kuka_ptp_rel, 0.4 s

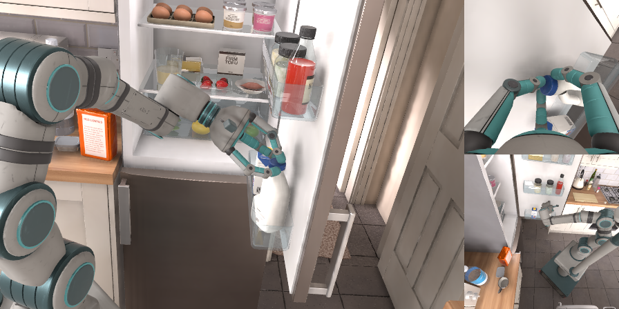R joints -24 -20 35 109 -72 72 -60, 549 -66 244, 45 -79 -41, -20 35 -91, 23, tips 0 -2 176, 27 15 178, -28 15 178. Camera -177 -545 723, 66 57 -49, 69 -72 10

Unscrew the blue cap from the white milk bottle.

PTP_REL {A1 9.91, A2 -17.98, A3 0.59, A4 16.12, A5 -15.92, A6 -28.31, A7 -6.61}
GRIP(8.8)
SET_middle({middle_x 0.9, middle_y 0.0, middle_z 0.0})
